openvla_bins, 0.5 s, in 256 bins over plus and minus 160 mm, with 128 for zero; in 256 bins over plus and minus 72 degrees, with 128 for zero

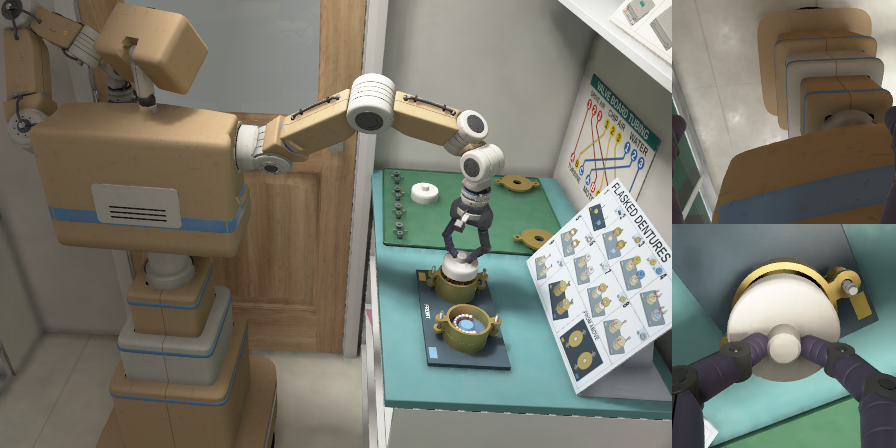R 285 70 1273, -4 82 57, -83 -35 44, 17, tips 0 -17 145, 0 16 146. L -547 -198 1510, -4 82 57, 100 8 -3, 126, tips 0 75 146, 0 -74 147. Base. Camera 895, 4 -82 -57

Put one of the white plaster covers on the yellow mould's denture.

127 148 142 128 128 128 4 128 128 128 128 128 128 128 128 128 128 128 128 255 128 128 128 128 128 128 128 128 128
